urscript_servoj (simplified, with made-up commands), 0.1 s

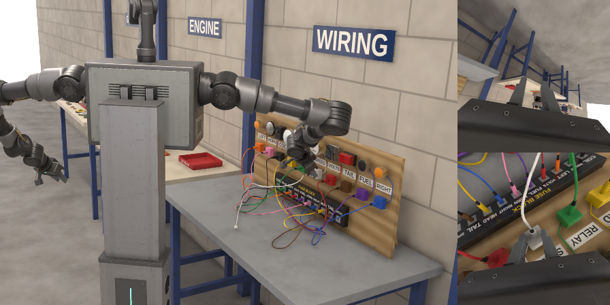R joints 19 79 -51 111 -20 -52 148, 478 -579 211, 61 -37 -70, 75 54 38, 30. L joints 19 84 -84 110 20 -14 70, 383 487 137, 69 -18 -71, 26 97 0, 30. Torso joints 937. Base. Camera -1596 -484 865, 95 12 -27, 13 -99 3
right: servoj([0.3345, 1.3765, -0.8970, 1.9312, -0.3407, -0.9042, 2.5772])
right: rq_move(186)
left: servoj([0.3296, 1.4588, -1.4734, 1.9235, 0.3480, -0.2525, 1.2195])
left: rq_move(186)
set_torso([0.937])
set_base([0.000, 0.000, 0.0000])

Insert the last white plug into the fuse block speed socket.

right: servoj([0.3357, 1.3804, -0.8949, 1.9405, -0.3490, -0.9092, 2.5857])
left: servoj([0.3291, 1.4591, -1.4736, 1.9233, 0.3489, -0.2517, 1.2195])
set_base([0.000, 0.000, 0.0001])
